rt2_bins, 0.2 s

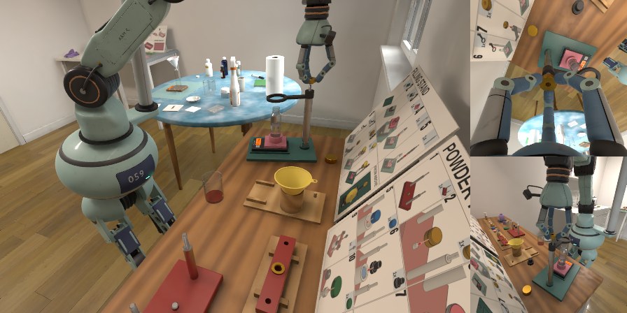R 515 339 246, 1 -2 -100, -98 -22 -1, 22, tips 0 -20 145, 16 9 145, -16 9 144. Base. Camera 766 -400 463, -50 69 -53, 83 56 -6

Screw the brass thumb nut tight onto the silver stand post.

0 128 128 125 128 128 128 242 128 128 128 128 128 128 128 128 128 128 128 128
